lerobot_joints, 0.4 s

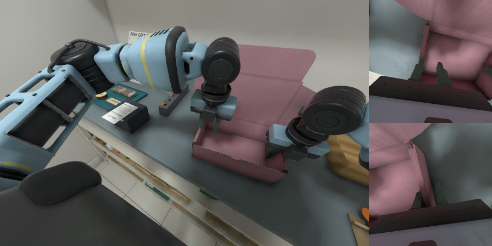R joints 126 32 -89 103 86 -88 65, 533 -117 31, 15 2 -99, 11 -99 0, 23. L joints 135 28 -89 104 94 -94 81, 504 100 91, 14 3 -99, 10 -100 -2, 32. Torso joints 320. Base. Head 27 43. Camera 213 38 376, 65 34 -68, 46 -89 0
{"right_j1.pos": 126.4, "right_j2.pos": 31.8, "right_j3.pos": -89.0, "right_j4.pos": 103.0, "right_j5.pos": 85.9, "right_j6.pos": -88.4, "right_j7.pos": 65.2, "right_grip.pos": 21, "left_j1.pos": 134.7, "left_j2.pos": 28.5, "left_j3.pos": -88.5, "left_j4.pos": 104.5, "left_j5.pos": 94.0, "left_j6.pos": -94.2, "left_j7.pos": 81.4, "left_grip.pos": 29, "t1.pos": 320.0, "forward.pos": 0.0, "left.pos": 0.0, "turn_left.pos": 0.0, "pan.pos": 27.5, "tilt.pos": 43.3}

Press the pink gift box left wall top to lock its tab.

{"right_j1.pos": 125.9, "right_j2.pos": 32.2, "right_j3.pos": -89.3, "right_j4.pos": 102.8, "right_j5.pos": 85.4, "right_j6.pos": -88.0, "right_j7.pos": 64.6, "right_grip.pos": 21, "left_j1.pos": 133.3, "left_j2.pos": 29.2, "left_j3.pos": -89.1, "left_j4.pos": 105.0, "left_j5.pos": 93.0, "left_j6.pos": -92.5, "left_j7.pos": 81.3, "left_grip.pos": 29, "t1.pos": 319.5, "forward.pos": -0.1, "left.pos": 0.1, "turn_left.pos": 0.0, "pan.pos": 27.4, "tilt.pos": 43.3}
